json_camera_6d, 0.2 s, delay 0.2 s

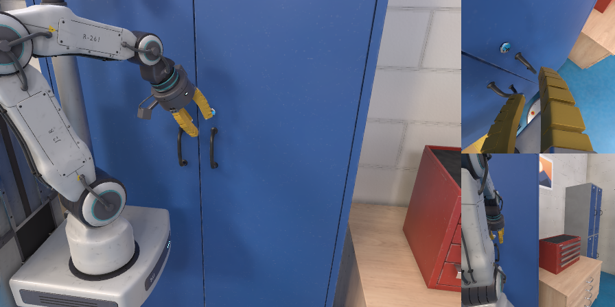R -84 -77 918, 38 55 74, 74 30 -61, 43. Camera 1503, 1 -90 -44
{"arm": {"position": [-0.084, -0.077, 0.918], "rotation": [0.555, -0.779, 0.291, 0.737, 0.299, -0.606], "gripper": 0.043}}

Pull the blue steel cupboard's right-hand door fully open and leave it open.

{"arm": {"position": [-0.084, -0.043, 0.934], "rotation": [0.555, -0.779, 0.291, 0.738, 0.300, -0.604], "gripper": 0.041}}
